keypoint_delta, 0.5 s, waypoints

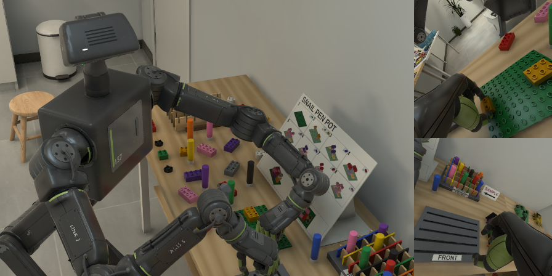R 133 962 929, 0 100 -1, 100 0 -6, 26, tips 15 19 124, 15 76 126, 6 44 74, -10 40 66, -21 39 59. L 195 1114 1199, -1 100 1, 95 1 32, 15, tips 15 -26 124, 15 -67 125, 6 -45 63, -10 -43 56, -22 -42 51. Base. Camera 1143, 1 54 84, 100 -2 0

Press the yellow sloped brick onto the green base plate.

R500500500505501499496501500t500500500i500500500m500500500r500500500l500500500 L506472508508499507489499492t500509500i500492501m500501506r500503503l501503503 B500500500
